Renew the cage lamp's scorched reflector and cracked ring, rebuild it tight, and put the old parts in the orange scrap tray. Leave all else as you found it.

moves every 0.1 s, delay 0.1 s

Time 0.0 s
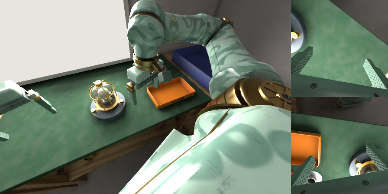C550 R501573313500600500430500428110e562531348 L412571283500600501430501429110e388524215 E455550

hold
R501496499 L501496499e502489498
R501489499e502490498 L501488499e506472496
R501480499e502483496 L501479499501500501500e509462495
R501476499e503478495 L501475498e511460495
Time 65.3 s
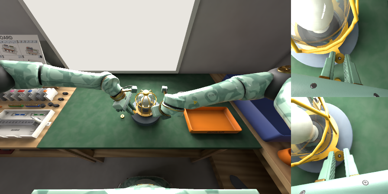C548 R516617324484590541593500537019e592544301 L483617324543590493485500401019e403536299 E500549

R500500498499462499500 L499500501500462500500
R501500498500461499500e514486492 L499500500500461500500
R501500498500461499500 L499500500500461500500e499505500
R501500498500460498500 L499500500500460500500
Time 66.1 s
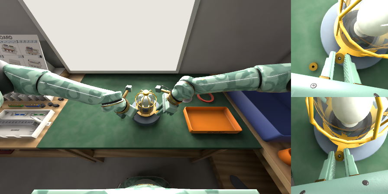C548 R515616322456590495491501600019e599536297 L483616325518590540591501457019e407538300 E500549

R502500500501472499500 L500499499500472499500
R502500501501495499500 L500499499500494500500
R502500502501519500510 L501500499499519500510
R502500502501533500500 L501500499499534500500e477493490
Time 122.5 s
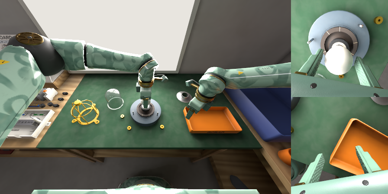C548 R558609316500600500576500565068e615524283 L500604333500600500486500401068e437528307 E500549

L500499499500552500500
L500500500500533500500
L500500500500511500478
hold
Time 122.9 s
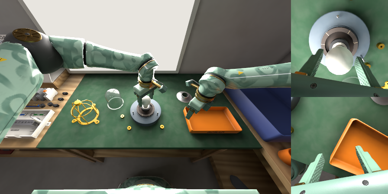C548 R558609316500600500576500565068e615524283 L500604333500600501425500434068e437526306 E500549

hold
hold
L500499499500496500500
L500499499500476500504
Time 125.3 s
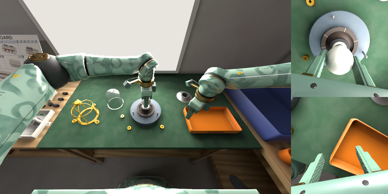C548 R558609316500600500576500565068e615524283 L500604334500600501483499599053e433539307 E500549

L501496499500489500500
hold
L500498499
hold
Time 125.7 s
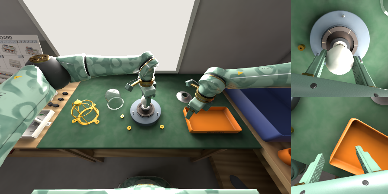C548 R558609316500600500576500565068e615524283 L500603333500600501465499594053e433540307 E500549

hold
R487498503 L499489499
R472496508500499500500e479495519 L496478498
R459495512500497500500e466494527 L482474493
R450494515500496500500 L466475488
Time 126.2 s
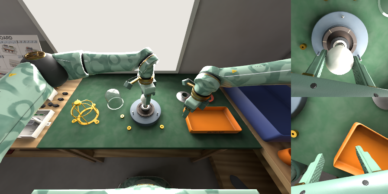C548 R552608318500600500575500566068e610523287 L499598333500600501465499594053e432537307 E500549

R445494516500495500500 L453480483
R444496515500494500500 L446486480499500500500
R444497516501494501500 L443491479
R445498516501494501500 L443495479
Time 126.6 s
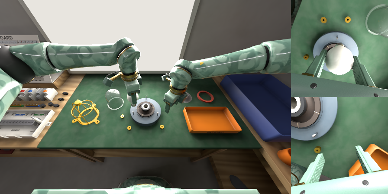C548 R530607325501600499570500571068e590523300 L481590327500600501465499594053e412532302 E500549

R447502516501495500500 L444501479
R450505515501496500500 L447506480
R462510511501497501500 L460512484
R478513507 L476515490
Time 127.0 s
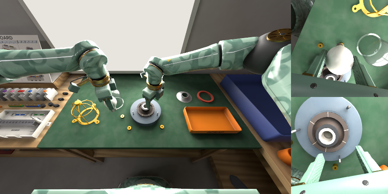C548 R506608332501600500565500576068e568527306 L457590318500600501465499594053e390532290 E500549

R491509504 L490510495
hold
hold
hold
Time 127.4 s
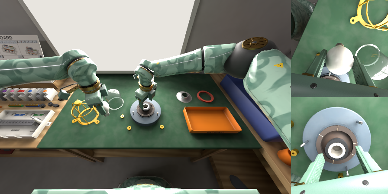C548 R500611333500600500564500577068e562530307 L450594315500600500465499594053e385534285 E500549

R499507498
R497514496
R498515496
R499513498
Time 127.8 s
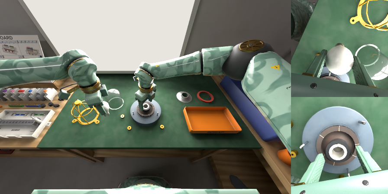C548 R499615333500600500564500577068e561533308 L450594315500600501465499594053e385534285 E500549

R500507499500499500500
R500502499
R500500499500500500500
R500499499500500500460
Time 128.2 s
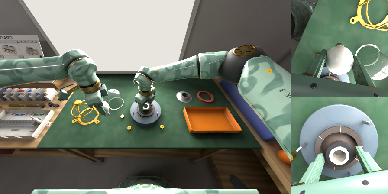C548 R499618332500600500563500577068e561534308 L450594315500600501465499594053e385534285 E500549

R500499499500500500460
R500499500500500500460
R500499499500500500490
R500499499500500500490
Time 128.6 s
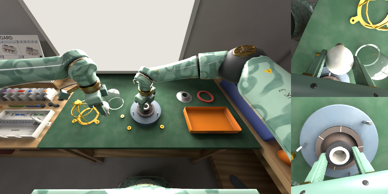C548 R499618332500600500563500577054e561534308 L450594315500600501465499594053e385534285 E500549

R500499499500500500490
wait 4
R500501500
R500497500
R500473500
R500449500
R500459499
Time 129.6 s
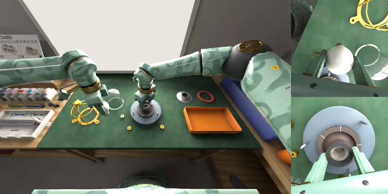C549 R499607332500600500563500577054e562528307 L450594315500600500465500594053e385534285 E500549

R500485498
hold
hold
R503491501 L500499499
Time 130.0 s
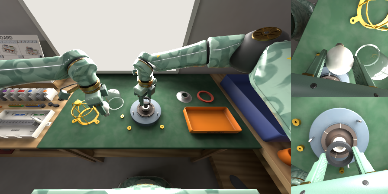C549 R499604332500600500563500578054e562525306 L450594315500600500465500594053e385534285 E500549

R507485504
R517493512
R528505520
R535516525
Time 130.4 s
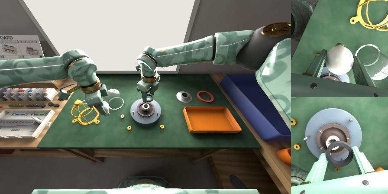C548 R506602338500600500563500578054e567524306 L450594315500600501465499594053e385534285 E500549

R538523527
R538528526
R536532525
R533533523
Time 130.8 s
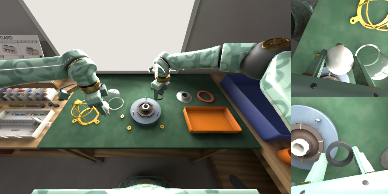C548 R520612348499600500563501577054e573530306 L450594315500600501465499594053e385534285 E500549

R530535521
R520531514501500499500
R510524507
R503518502
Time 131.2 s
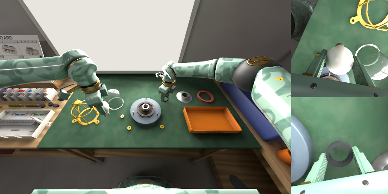C548 R531627356500600500563500577054e574542306 L450594315500600501465499594053e385534285 E500549

R500513500500500500500
R500507500
R500502499500500500515
hold
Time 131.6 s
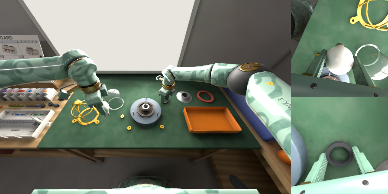C548 R531631356500600500563500577054e573545306 L450594315500600501465499594053e385534285 E500549

hold
R500499500
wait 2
R498486499
R495471496
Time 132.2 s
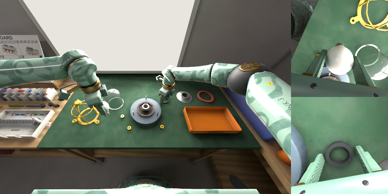C548 R531631356500600500563500577069e573545306 L450594315500600501465499594053e385534285 E500549

R484462488
R471460479500500500492
R460465471
R455474467
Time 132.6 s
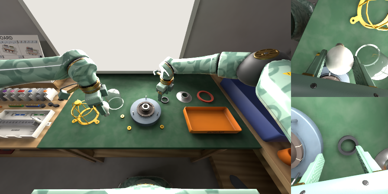C548 R524616351500600500563499577064e574534306 L450594315500600500465499594053e384534285 E500549

R454484466
R454492466
R465504474500500501500
R478512484
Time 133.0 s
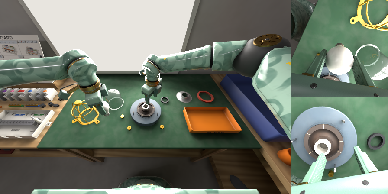C548 R505609337501600500563499578061e565528307 L450594315500600500465499594053e385534285 E500549

R491510492
R498503497
hold
hold
